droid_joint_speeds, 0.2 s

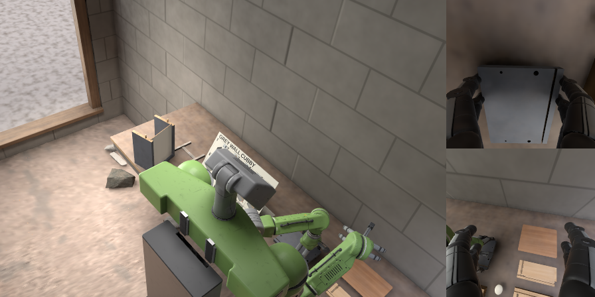R joints 10 -35 96 62 44 -96 102, 596 -227 1078, 70 13 -71, 18 -98 0, 126, tips 18 -81 143, 18 81 143, -18 81 143, -18 -80 143. L joints -27 23 41 26 35 -109 61, 558 -51 819, 0 0 -100, -100 3 0, 123, tips 19 70 147, 18 -70 147, -18 -70 147, -18 69 147. Torso joints 720. Base. Camera -475 -466 2340, 53 52 -67, 75 -66 8

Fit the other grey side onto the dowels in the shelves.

[0.02, 0.10, -0.35, 0.33, 0.03, -0.11, 0.09, 0.00, 0.000, 0.000, 0.000, 0.000, 0.000, 0.000, 0.000, 0.000, 0.000, 0.000, 0.000, 0.000, 0.06, -0.30, 0.57, 0.12, 0.35, -0.45, 0.10, 0.14, 0.000, 0.000, 0.000, 0.000, 0.000, 0.000, 0.000, 0.000, 0.000, 0.000, 0.000, 0.000, 0.026, 0.000, 0.000, 0.00]
